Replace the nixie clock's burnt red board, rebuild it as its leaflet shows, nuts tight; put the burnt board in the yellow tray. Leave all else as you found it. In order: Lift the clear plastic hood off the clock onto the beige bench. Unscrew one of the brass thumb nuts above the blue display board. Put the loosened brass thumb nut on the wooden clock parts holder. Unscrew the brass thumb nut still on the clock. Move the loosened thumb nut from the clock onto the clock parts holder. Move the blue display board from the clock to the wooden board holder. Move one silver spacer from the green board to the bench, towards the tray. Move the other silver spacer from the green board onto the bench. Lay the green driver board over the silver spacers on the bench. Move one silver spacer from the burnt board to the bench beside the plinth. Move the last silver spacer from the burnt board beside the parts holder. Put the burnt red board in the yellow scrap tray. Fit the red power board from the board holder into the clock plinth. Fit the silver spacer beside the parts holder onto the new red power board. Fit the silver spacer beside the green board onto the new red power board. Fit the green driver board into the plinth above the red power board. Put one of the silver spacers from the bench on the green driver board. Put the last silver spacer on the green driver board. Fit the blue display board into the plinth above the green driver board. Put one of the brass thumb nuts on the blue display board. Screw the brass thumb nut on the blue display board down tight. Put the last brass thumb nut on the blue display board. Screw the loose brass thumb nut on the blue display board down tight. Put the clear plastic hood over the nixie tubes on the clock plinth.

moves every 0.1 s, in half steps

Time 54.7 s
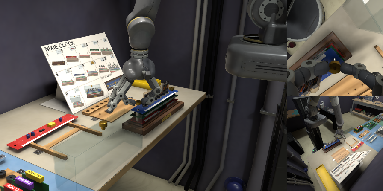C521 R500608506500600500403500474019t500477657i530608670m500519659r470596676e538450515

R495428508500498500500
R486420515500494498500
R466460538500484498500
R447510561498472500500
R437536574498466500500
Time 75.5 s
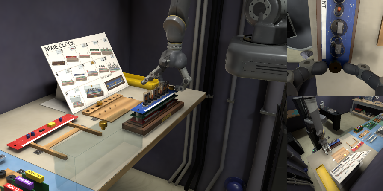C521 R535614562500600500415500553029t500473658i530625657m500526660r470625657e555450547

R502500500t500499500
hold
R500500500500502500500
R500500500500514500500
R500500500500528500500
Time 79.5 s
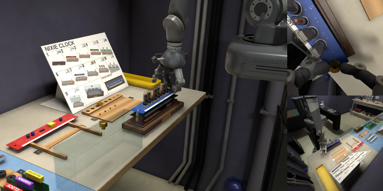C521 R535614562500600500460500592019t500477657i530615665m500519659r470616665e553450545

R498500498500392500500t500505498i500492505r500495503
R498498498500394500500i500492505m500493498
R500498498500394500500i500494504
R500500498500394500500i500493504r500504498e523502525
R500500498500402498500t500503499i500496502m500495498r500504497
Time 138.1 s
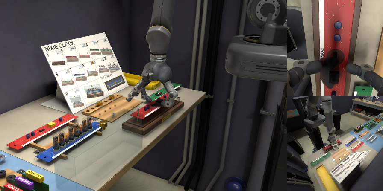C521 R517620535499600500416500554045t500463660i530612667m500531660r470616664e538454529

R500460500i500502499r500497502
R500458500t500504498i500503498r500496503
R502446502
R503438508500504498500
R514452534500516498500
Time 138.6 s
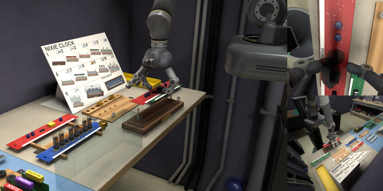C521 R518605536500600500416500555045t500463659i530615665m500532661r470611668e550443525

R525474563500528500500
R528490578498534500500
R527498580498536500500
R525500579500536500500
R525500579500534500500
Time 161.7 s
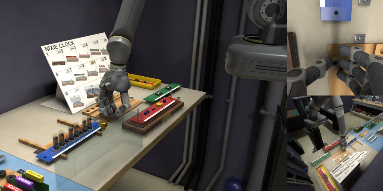C521 R475628530491599506416489553013t500482675i530516678m500518678r470515677e521469517

hold
hold
R502480498
R507458495
R527444475
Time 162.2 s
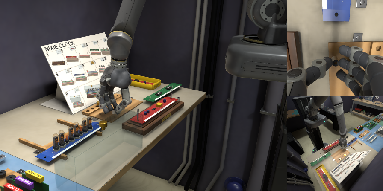C521 R476624529491599506416489553013t500482676i530516677m500518678r470515677e523466517

R547440455
R561440442
R567446437
R567452437
R563462441
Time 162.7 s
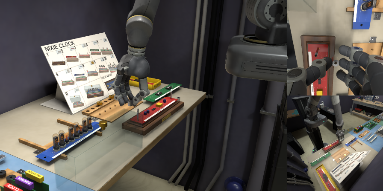C521 R494607512490599506416488553013t500482676i530516677m500518678r470515677e538449504

R547482453
R532500469
R516506486
R505502494498500498500
hold
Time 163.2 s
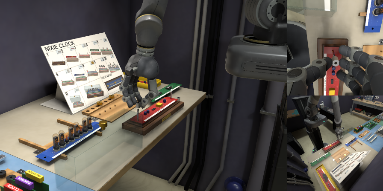C521 R500606506491599505416489553013t500482676i530516677m500518678r470515677e542445499

hold
R500504502
R500508502
R500508502
R500506500
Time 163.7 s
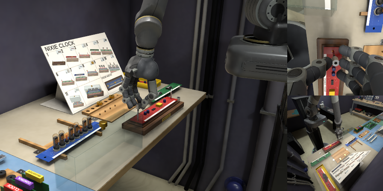C521 R500608506491599505416490553013t500482676i530516677m500518678r470515677e541446499

R500506500
R500506500
hold
hold
hold
R500516500
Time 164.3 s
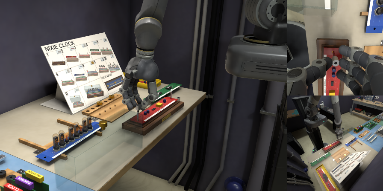C521 R500609506491599505416490553013t500482676i530516677m500518678r470515677e540447499

R500530500
R500536500
R500536500
R500530500
R500522500t500502499
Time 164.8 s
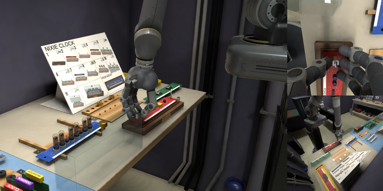C521 R500618506491599505416490553012t500482676i530516677m500518678r470515677e532454498

R502512500t500501500m500499500
Rt500499500i500501500m500501500r500501500
Rt500498500i500503500m500502500r500503500
Rt500496500i500504500m500503500r500504500
Rt500495500i500505500m500504500r500505500
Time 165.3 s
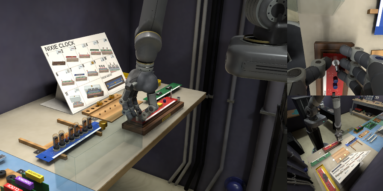C521 R500619506491599505416490553017t500480676i530518677m500520679r470517677e531455498

Rm500503500r500504500
Rt500497500r500504501
hold
Ri500501501
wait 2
R500474500m500499500
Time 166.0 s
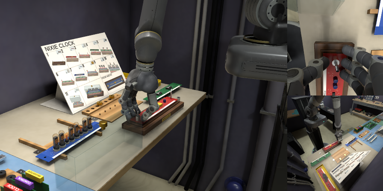C521 R500619506491599505416490553024t500476676i530522678m500523679r470522678e531455498

R502446504
R510430517
R520434534
R536466560
R547502580
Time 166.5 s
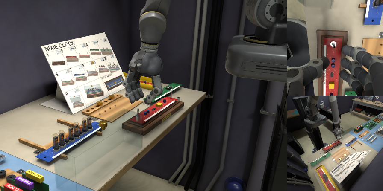C521 R503605512491599505416489553023t500476676i530522678m500522679r470522678e545443505

R553518586
R553518588
R555516589
R553516586
R553516586
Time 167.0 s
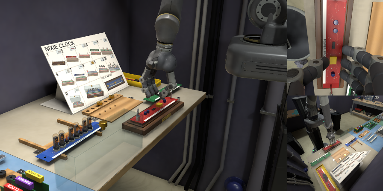C521 R518609536491599505416490553023t500476676i530522678m500522679r470522678e547445525

R553516586
R553516586
R553518588
R553522586
R551526584
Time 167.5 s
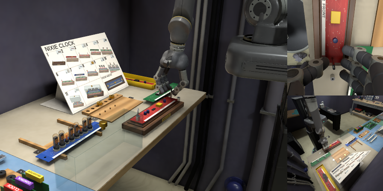C521 R533614560491599505416490553023t500476676i530522678m500522679r470522678e557449548

R549534582
R548540576
R538536561
R525526543
R512514521
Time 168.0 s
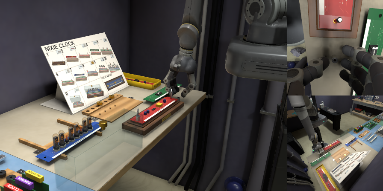C521 R546624581491599505416490553023t500476676i530522678m500522679r470522678e565458565

hold
hold
R500498500
R500502502
R498512502
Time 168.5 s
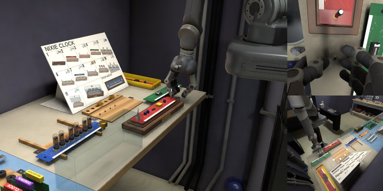C521 R547625582491599505416490553023t500476676i530522678m500522679r470522678e565459566

R496522502
R498524500
R500520498
hold
R500502500
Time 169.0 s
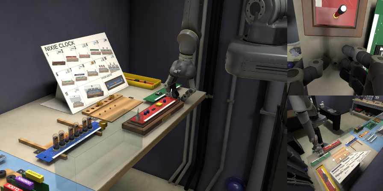C521 R546630582491599505416490553023t500476676i530522678m500522679r470522678e561463568

hold
Rt500505500i500494500m500494500r500495500
hold
Rt500505500i500494500m500494500r500495500
Rt500501500i500499500m500498500r500499500
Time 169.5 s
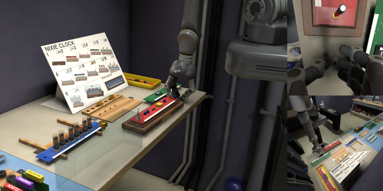C521 R546630582491599505416490553014t500480676i530517678m500517679r470517678e561463568

Rt500503499i500498499m500497499r500499499
Rr500499499
Rt500504498i500498499m500496498r500498499
Rt500504499
Rr500499500
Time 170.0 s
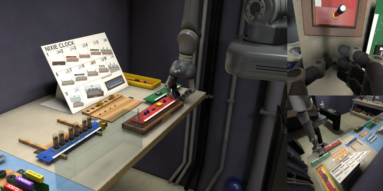C521 R546630582491599505416490553012t500481675i530515677m500517678r470515677e561463568

hold
Rm500496499
R500492500
R500476498
R495460487
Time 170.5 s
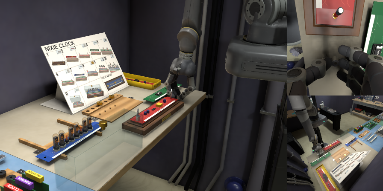C521 R546626582491599505416490553012t500481676i530515677m500517679r470515677e562461567

R485444472
R477436457
R472436447
R468442444
R470448446
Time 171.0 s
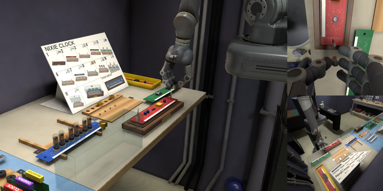C521 R539609569491599506416489553012t500481676i530515677m500517679r470515677e565447551

R475464453
R482486466
R490500481
R495502493
hold
